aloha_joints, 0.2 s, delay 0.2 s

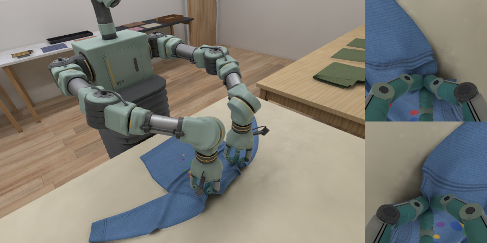R joints 91 7 -105 47 -108 96 10, 644 -81 42, 0 0 -100, -100 -1 0, 3, tips 0 -4 147, 9 9 147, -10 7 145. L joints 90 8 -102 49 -112 97 10, 642 86 41, 0 0 -100, 100 0 0, 2, tips 0 5 147, 7 -8 147, -10 -6 145. Torso joints 282. Base. Camera 906 -367 601, -62 51 -59, 68 73 -8
[1.567, 0.141, -1.772, 0.848, -1.960, 1.696, 0.182, 0.01, 0.000, 0.005, 0.147, 0.007, -0.008, 0.147, -0.010, -0.006, 0.145, 1.585, 0.118, -1.825, 0.815, -1.892, 1.669, 0.169, 0.02, 0.000, -0.004, 0.147, 0.009, 0.009, 0.147, -0.010, 0.007, 0.145, 0.282, 0.000, 0.000, 0.000]

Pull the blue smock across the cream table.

[1.592, 0.147, -1.774, 0.864, -1.955, 1.719, 0.181, 0.15, 0.000, -0.018, 0.131, -0.020, 0.012, 0.124, 0.015, 0.009, 0.126, 1.611, 0.125, -1.826, 0.836, -1.887, 1.691, 0.171, 0.16, 0.000, 0.020, 0.131, -0.019, -0.011, 0.125, 0.014, -0.008, 0.127, 0.282, 0.000, 0.000, 0.000]
